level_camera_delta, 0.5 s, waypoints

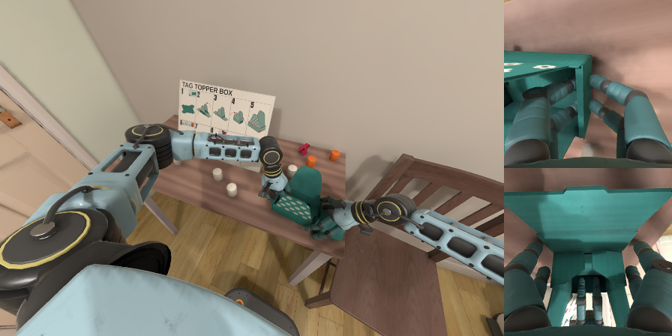R 225 540 258, -50 81 29, -51 -1 -86, 110, tips 19 -63 131, 19 63 131, -19 60 132, -19 -61 132. L 94 543 335, 20 97 -12, -83 23 50, 3, tips 18 8 129, 19 -11 128, -19 -10 129, -19 8 128. Base. Head 27 48. Camera 567, 0 74 67, 100 0 0

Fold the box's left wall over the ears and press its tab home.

R500500500500500500501t500500500i500500500m500502499r500498499 L500503499502500502497t500496498i500506498m500507497r500492496
